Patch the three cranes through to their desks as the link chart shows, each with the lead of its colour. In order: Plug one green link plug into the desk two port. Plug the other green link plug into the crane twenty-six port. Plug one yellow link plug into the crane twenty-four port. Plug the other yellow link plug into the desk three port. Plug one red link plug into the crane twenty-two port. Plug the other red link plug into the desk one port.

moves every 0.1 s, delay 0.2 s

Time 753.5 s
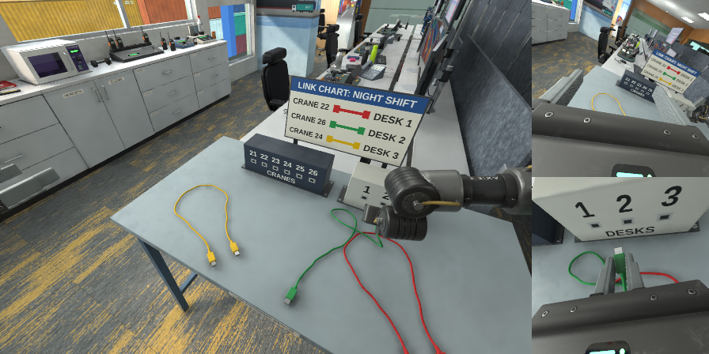C540 R585639365528570566591501459016e619562315 L399565324535507593592481467110e345593215

R505501504e494496506
Re498498502
hold
hold
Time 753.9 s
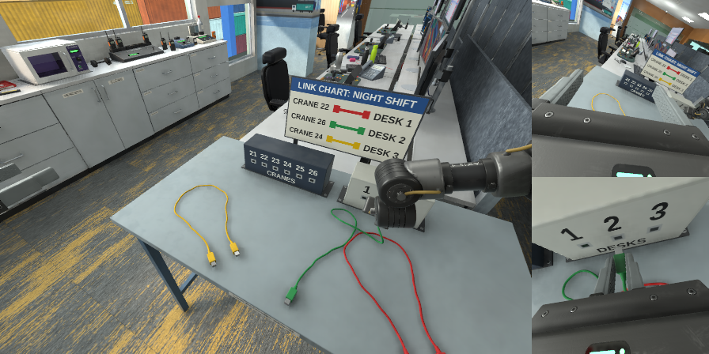C540 R588640368534570562588500452016e615559318 L399565324535507593592481467110e345593215

hold
R503500504501500500500e501496500
R506500508e503494498
R506499509501500499500e501495499
R505499508e501497499
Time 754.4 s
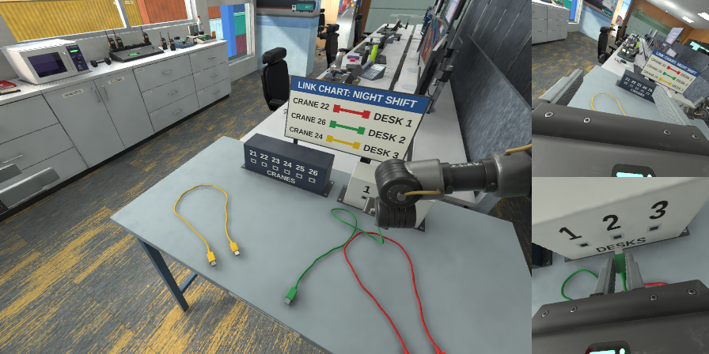C540 R588640368534570563588501452016e615558318 L399565324535507593592481467110e345593215

R504500507e502498498
R504500507e503498497
R504500507
R504500509
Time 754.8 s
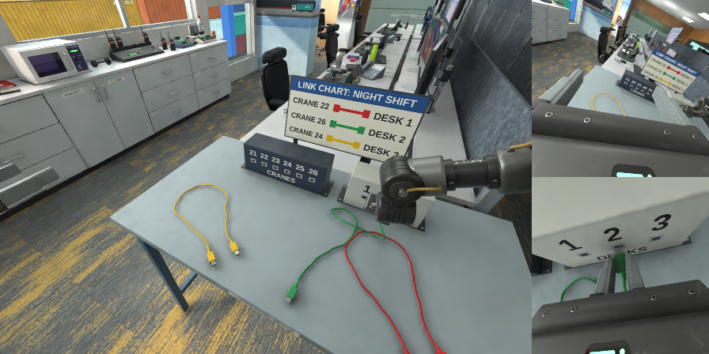C540 R590640372534569563588500452016e616557317 L399565324535507593592481467110e345593215

R505500510
R505500510
R505500509
hold
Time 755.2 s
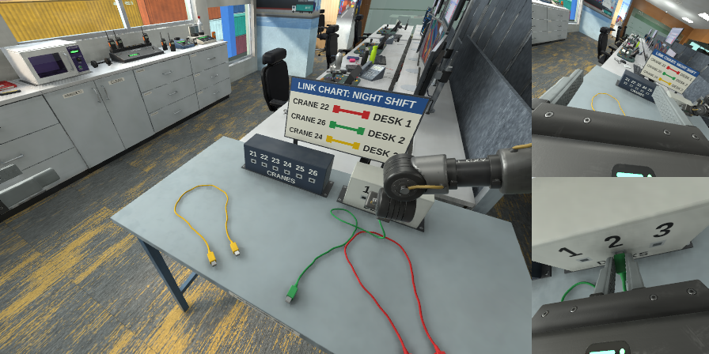C540 R592640375534570563588500452016e618557317 L399565324535507593592481467110e346594216

R501500502
R500500499
R499500499
hold
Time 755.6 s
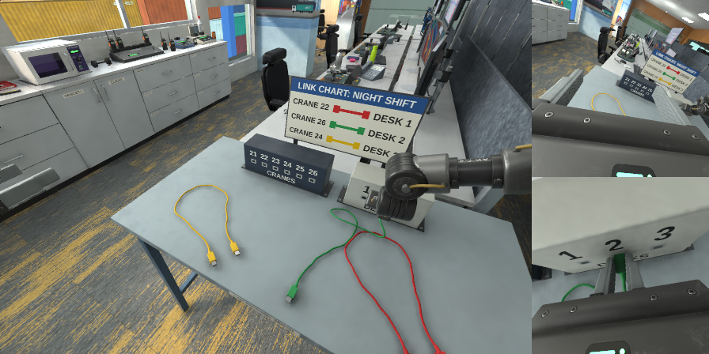C540 R592640375534570563588500452016e618557317 L399565324535507593592481467110e345594216

hold
hold
R499500499500500500516
hold
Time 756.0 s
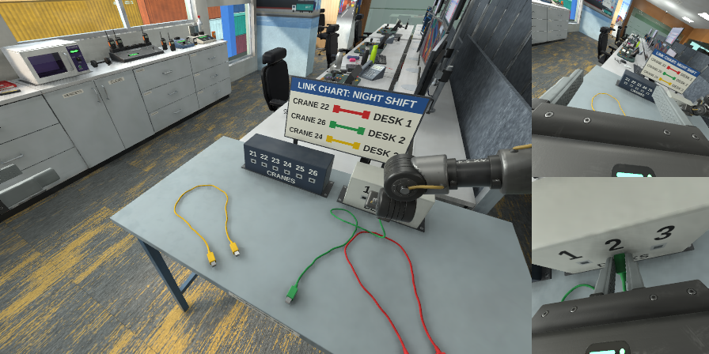C540 R592640375534569563588500452016e617557317 L399565324535507593592481467110e345594215

hold
hold
hold
hold
